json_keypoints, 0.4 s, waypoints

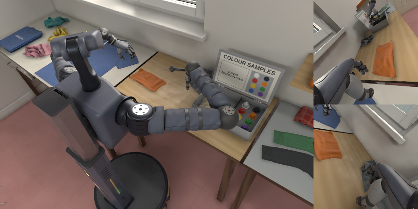R 528 -148 128, -3 6 -100, 87 49 0, 45, tips 15 5 125, 16 87 125, 6 44 74, -10 40 66, -22 39 60. L 541 346 112, 6 -12 -99, -47 87 -14, 50, tips 15 -15 124, 24 -79 126, 7 -79 125, -10 -40 66, -21 -39 60. Base. Camera -259 -649 1006, 47 47 -75, 61 -79 -11
{"right": {"points": [531.6, -155.4, 247.4, 499.7, -164.1, 127.6, 556.4, -131.8, 127.9], "thumb": [15.3, 4.9, 124.5], "index": [15.6, 86.6, 125.4], "middle": [6.0, 43.6, 74.5], "ring": [-9.8, 40.4, 66.0], "little": [-21.6, 39.0, 59.7]}, "left": {"points": [533.2, 360.3, 230.8, 524.6, 375.9, 107.1, 557.2, 315.3, 116.7], "thumb": [15.1, -14.6, 124.3], "index": [23.7, -79.2, 125.6], "middle": [6.6, -79.0, 124.9], "ring": [-9.9, -40.2, 66.2], "little": [-21.5, -39.0, 59.7]}, "base": [0.0, 0.0, 0.000]}

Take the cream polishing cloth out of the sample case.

{"right": {"points": [532.8, -221.5, 244.8, 502.5, -215.8, 125.4, 557.8, -201.3, 125.7], "thumb": [15.3, 12.0, 124.5], "index": [15.7, 79.9, 125.4], "middle": [6.0, 43.6, 73.7], "ring": [-9.8, 40.4, 65.9], "little": [-21.4, 38.8, 59.6]}, "left": {"points": [533.2, 360.4, 230.7, 524.5, 376.3, 107.0, 557.3, 315.2, 116.7], "thumb": [15.3, -14.5, 124.3], "index": [23.6, -78.5, 125.6], "middle": [6.5, -79.2, 124.9], "ring": [-9.9, -40.2, 66.5], "little": [-21.3, -39.1, 59.6]}, "base": [0.0, 0.0, -0.001]}
